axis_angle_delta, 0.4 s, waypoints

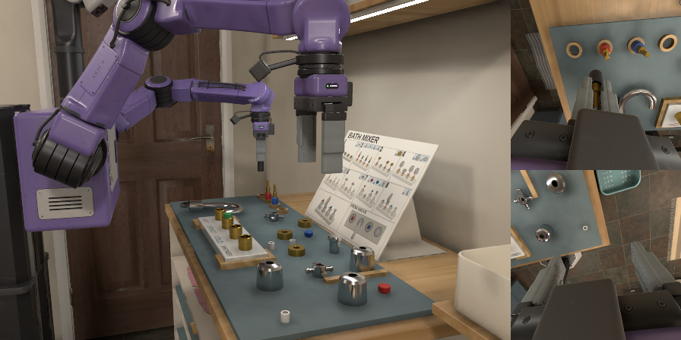R 466 -504 291, 0 0 -100, 0 -100 0, 94. L 582 352 167, 1 0 -100, -18 -98 0, 13. Base. Camera 226 -1140 395, 22 96 -17, 98 -22 -1

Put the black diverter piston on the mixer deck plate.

right position: 0.0 0.0 0.0
left position: -5.4 -17.3 4.2; rotation: -0.16 0.97 -0.18 0.4; gripper: 0.0
base: 0.0 0.0 0.0
